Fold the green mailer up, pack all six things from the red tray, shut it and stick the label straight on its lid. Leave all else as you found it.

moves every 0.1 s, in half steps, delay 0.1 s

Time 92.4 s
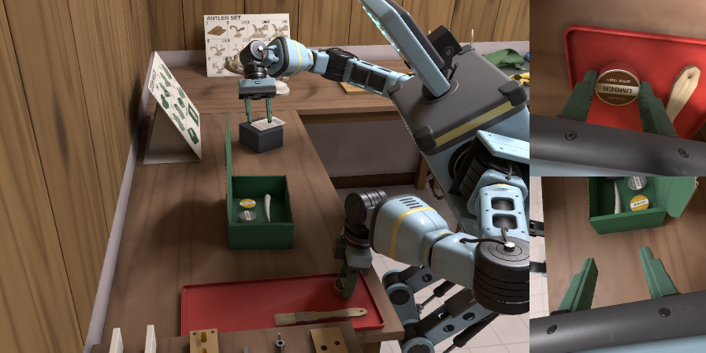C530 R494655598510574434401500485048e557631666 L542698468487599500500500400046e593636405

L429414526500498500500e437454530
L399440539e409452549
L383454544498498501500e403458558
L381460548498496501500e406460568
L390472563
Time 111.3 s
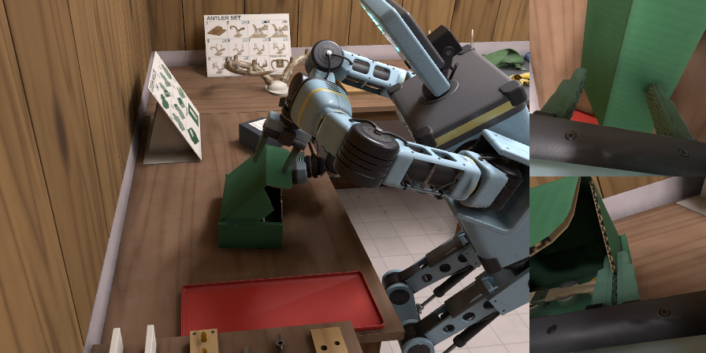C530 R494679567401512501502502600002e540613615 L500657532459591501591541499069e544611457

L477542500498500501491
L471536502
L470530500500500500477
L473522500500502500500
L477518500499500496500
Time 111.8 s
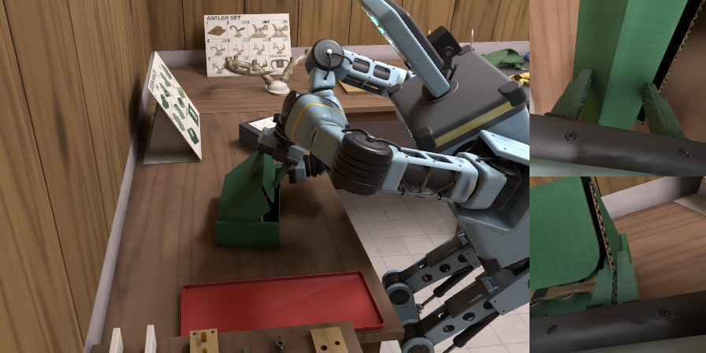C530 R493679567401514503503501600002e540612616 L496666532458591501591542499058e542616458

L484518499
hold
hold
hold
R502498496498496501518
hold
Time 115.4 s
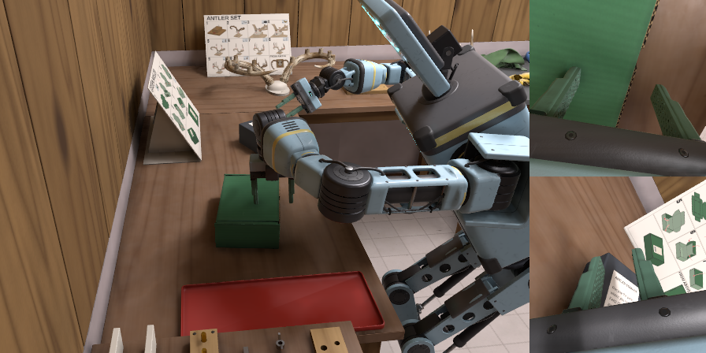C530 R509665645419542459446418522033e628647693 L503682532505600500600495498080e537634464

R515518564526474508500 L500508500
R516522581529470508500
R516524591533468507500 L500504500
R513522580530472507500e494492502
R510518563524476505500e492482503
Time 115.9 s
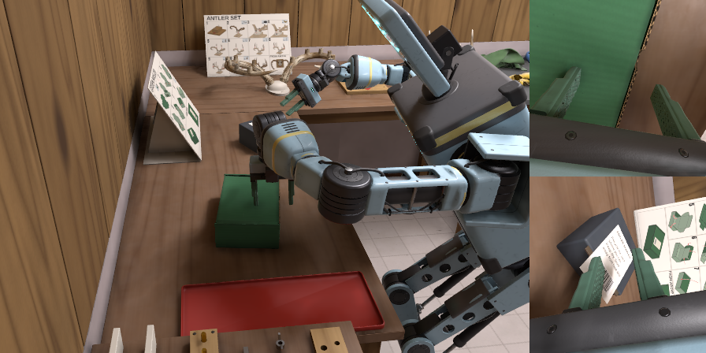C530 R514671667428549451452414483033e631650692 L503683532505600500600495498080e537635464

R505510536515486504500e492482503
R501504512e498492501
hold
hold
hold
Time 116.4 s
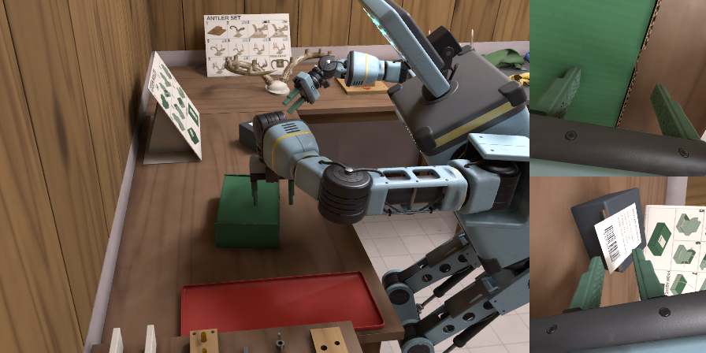C530 R516673676432553449458415468033e630647693 L503683532505600500600495498080e537635464

hold
R494520499492500509500
R488538497484498519497
R480538493484498522500
R473530488488500517500
R474518485493500510500
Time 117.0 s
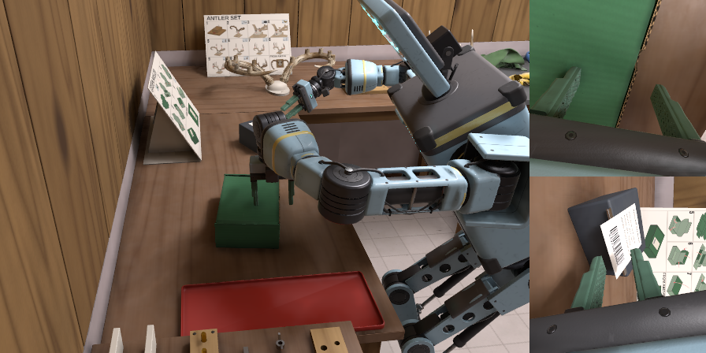C530 R513679675428540444468409476030e629649693 L503683532505600500600495498080e537635464

R479508486496502505500
R488502491
R496500495500500500470
hold
hold
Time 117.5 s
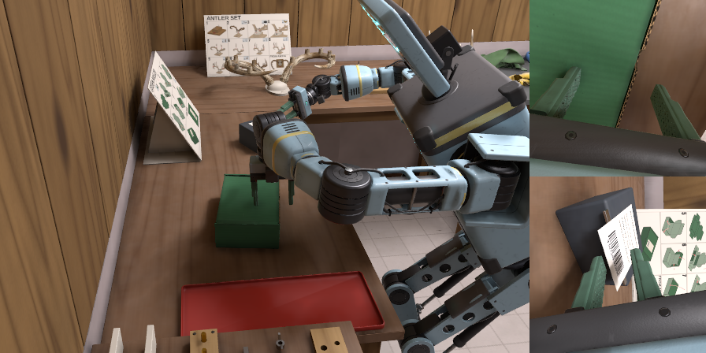C530 R508681672425535443472406479023e625648693 L503683532505600500600495498080e537635464

hold
R500500500 L500496500
R498482501500500497500e497486502 L496466501502500499500
R496454498504500495500 L491432504507500500505
R500418490509502488500 L477420510521500502500
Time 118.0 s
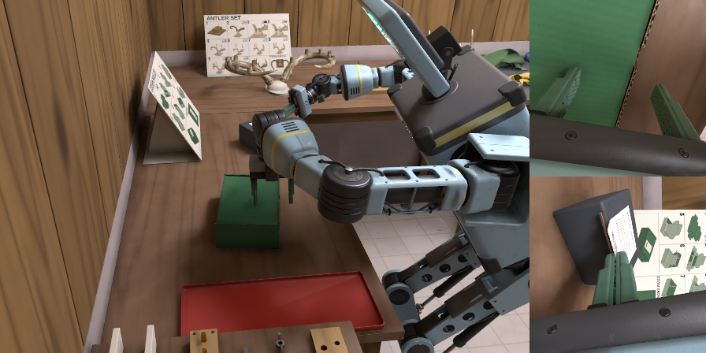C530 R508679672426535443472406479000e625647693 L503680532505600500600495498080e537634464

R504400479512504483500 L462424516534498502507
R501428442511510484500 L452428519541498501500
R494466402508516487500 L450432520544498502506
R492488390506516491500 L452436519542498503500
R492496393504516495500 L455438517541500504500
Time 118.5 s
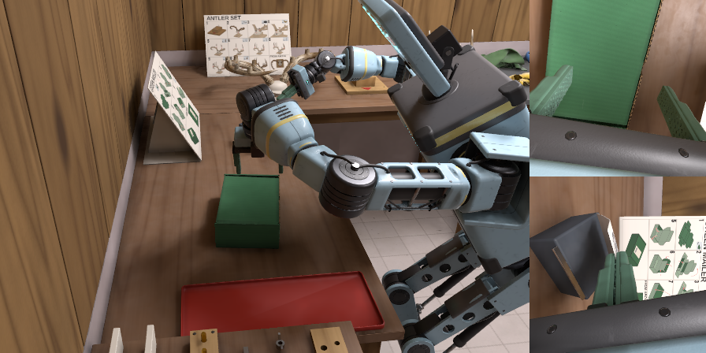C530 R508661662427547450461412474000e625642693 L494661536504596527600496498097e538630462

R492500396502516496500 L461446515535500503503
R490500397502514496500 L468458511527498502500
R486500395502514496500 L477470510520498503500
R482502390502516499500e404476489 L489486506511500502500e499502498
R479504386500518500500e388468477
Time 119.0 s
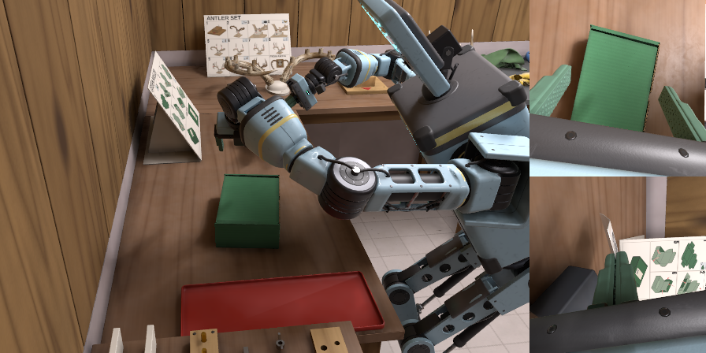C530 R506661629424553464452415477000e611638693 L483646540501582558600500498100e538631462

R474502382500518503500 L500500500
R470504380498518504500
R470502377498518504500
R474502376498518504500e355478401
R479504376498518507500e366482386
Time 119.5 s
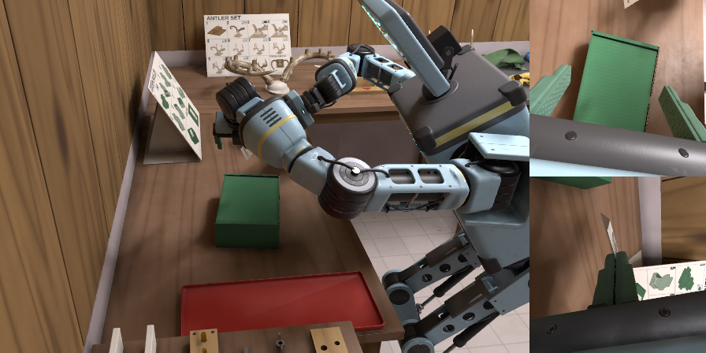C530 R499662599418552476450415484000e574631680 L483645540501581559600500498100e538631462

R486506375497518510500e378494372
R495506374497518512500e394504357 Le500502500
R503506375498518514500e412510346
R505506374499518516500e431500339
R506508378498518514500e452472331
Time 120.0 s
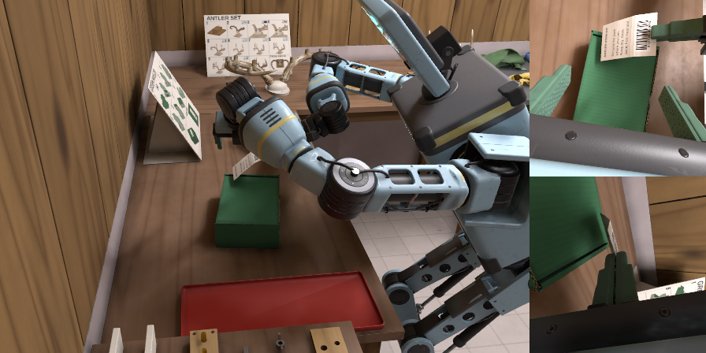C530 R496663561410543491457410495000e543630644 L483645540501581559600500498100e537631463

R505506401498514511500e480452354
R505504431500510510500e498454394
R503500465e502474443 Le502494496
hold
hold
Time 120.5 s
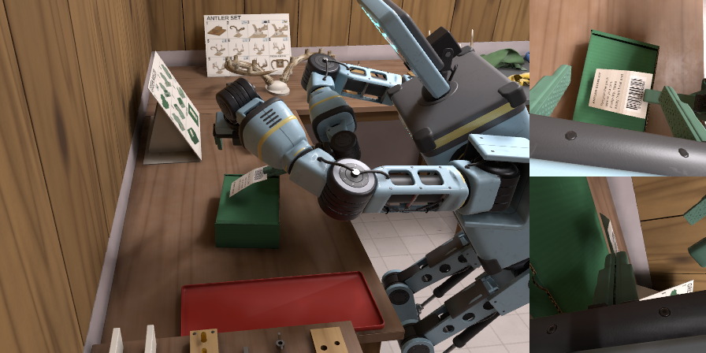C530 R497665539406534501466406501000e537621610 L483646540501581559600500498100e538631462

hold
R496516498e501496492 L493534498477500500477
R494532495e502488483 L488568497453500501460
R499536498e503488480 L487580502446502501461
R506534501e504484479 L486580501446502501460
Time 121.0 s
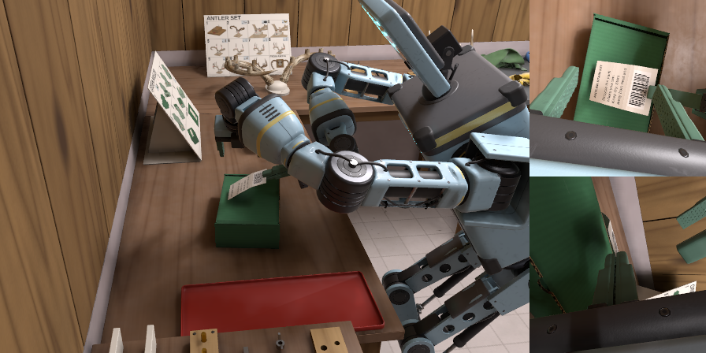C530 R497667538406534501466406501000e538620608 L482651540501587549600500498085e537629468

R513534500 L486576498448500501466
R514536499 L489576496455500504460
R512534499 L493582498470502503500
R507526500 L496582498483500500500
R504514499 L499560498
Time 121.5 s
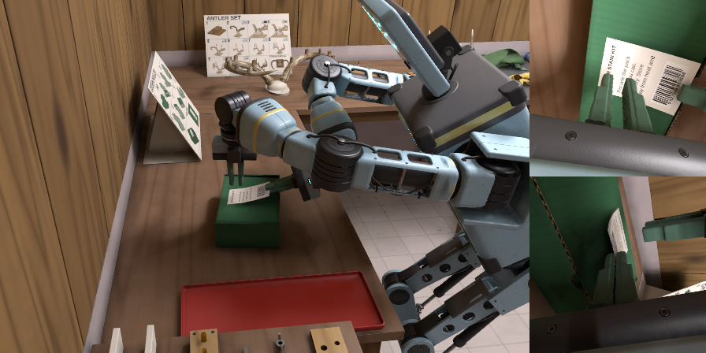C530 R499678538406534501466406501000e538622604 L479675540500600503600500497007e535630486

R502506499500500500510 L500536500
L500514500
hold
R498500501 L500512500
hold
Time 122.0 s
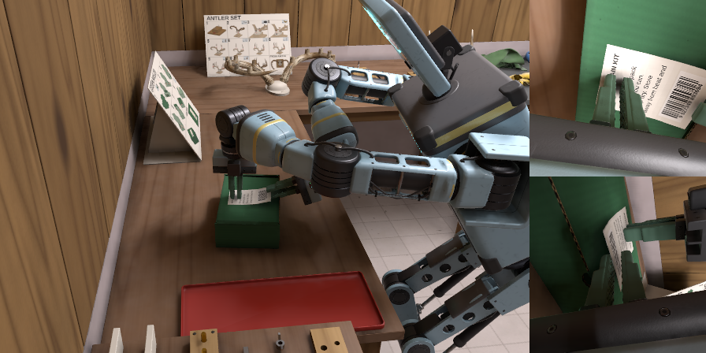C530 R500680538406534501466406501010e537623603 L478683540500600500600500497007e534634487

R506498501
R514494499e504484495
R540484497499498496500e511460484
R566476505502500489504e516442485 L503508500
R567472542506500478500e516440531 L510496500
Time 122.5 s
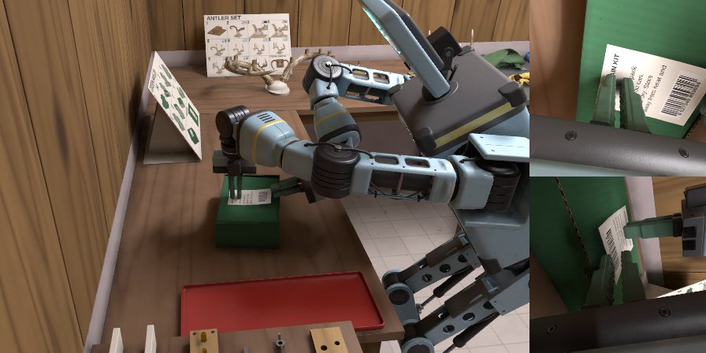C530 R505678538406535500465406501010e538619602 L478683540500600500600500497007e534634487

R556474578509498468526e515446584 L523484500500502500523
R535478583508498471500 L551482501500500500500
R519486568508496477535 L580492500
R507490560506496481500 L564508495
R505490564506496481536 L528522497
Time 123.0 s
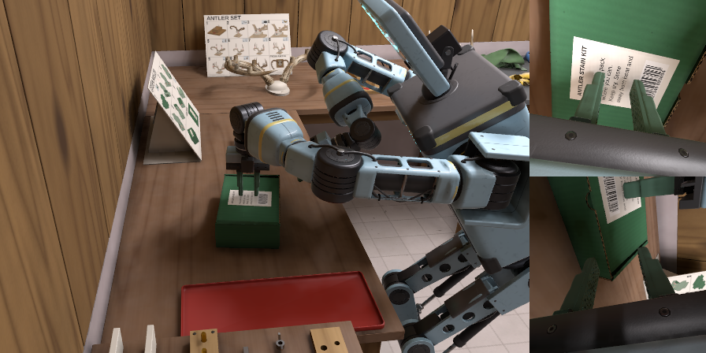C530 R517672553415553502447416495045e543606620 L487681540500600500600500497030e535633477

R505490566506496481500 L506522501
R507490565506496481523 L501510502500500497509
R505492554505496484500 L496470501506502498500
R503494540506496488500e519514556 L490422500516500498525
R502496523e508518537 L483396500532500499500
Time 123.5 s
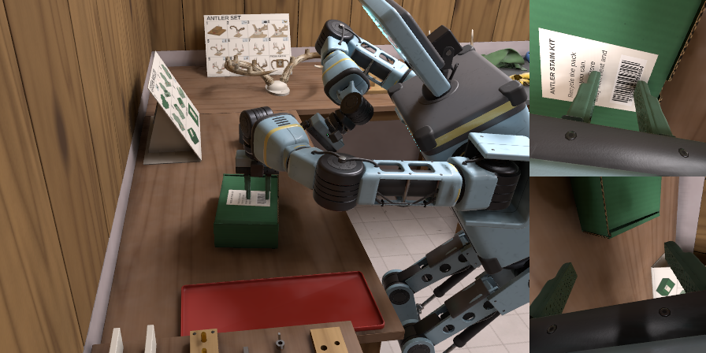C530 R519669571427569501432428487100e551604643 L493681539500600502600500497039e535633474

R502498509500500497500e502512513 L476400501547500499535
L473408500556500498500
L472408499558500497523
L476422501549500498500
L483442500537498499500
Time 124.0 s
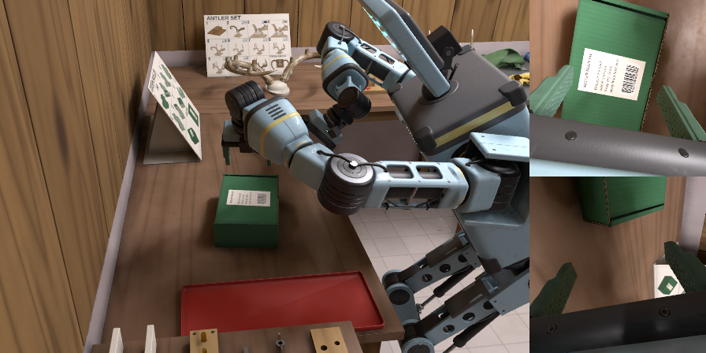C530 R519668574429571502430430485100e552607647 L486654539502590543600500497100e537630464

L490466500522500499500
L494486499507500500500
hold
hold
hold
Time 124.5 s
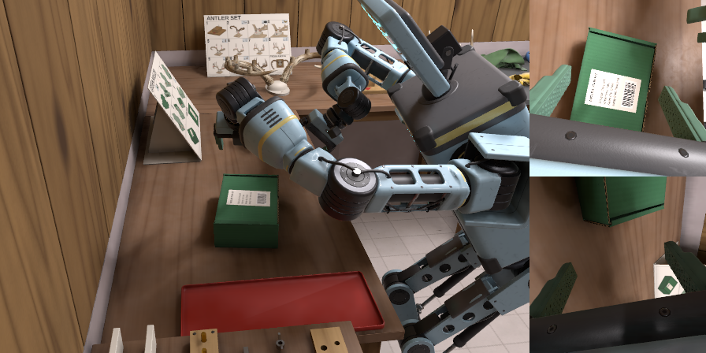C530 R519668574429571502430430485100e552607647 L484645539502581559600500497100e538631462

hold
hold
L501502502
hold
hold
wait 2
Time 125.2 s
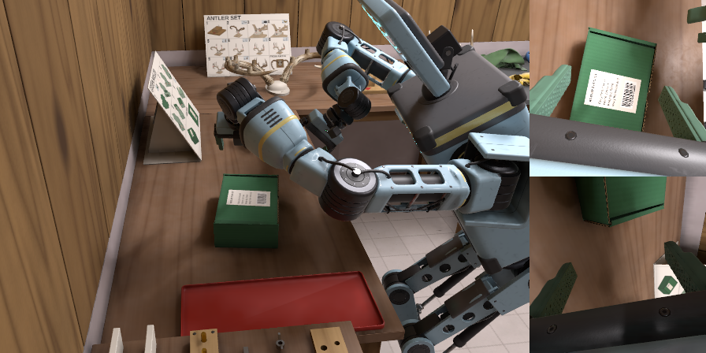C530 R519668574429571502430430485100e552607647 L484645540502581559600500497100e538631461

hold
hold
hold
hold
hold
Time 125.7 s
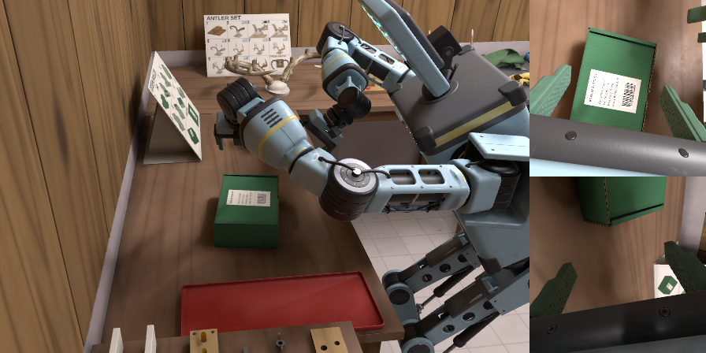C530 R519668574429571502430430485100e552607647 L484645540502581559600500497100e538631461

done
